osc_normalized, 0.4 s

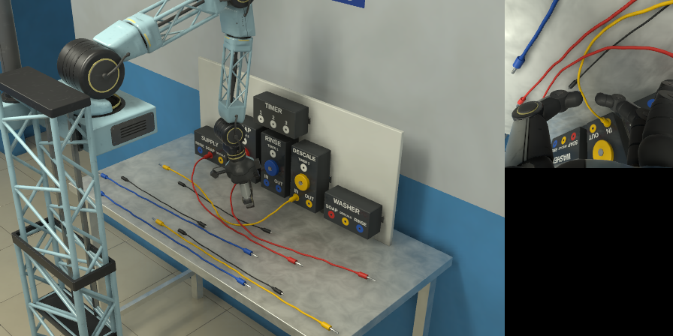R 575 -73 104, 21 -13 -97, 68 73 5, 19, tips 0 -22 158, 30 122 159, 0 20 160, -30 125 157. Camera -898 -1564 1382, 62 62 -48, 71 -71 0

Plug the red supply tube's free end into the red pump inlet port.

[-0.154, -0.667, -0.002, 0.072, 0.024, -0.546, 0.75, 0.000, 0.000, 0.000, 0.000, 0.000, 0.000, 0.000, 0.000, 0.000, 0.000, 0.000, 0.000]
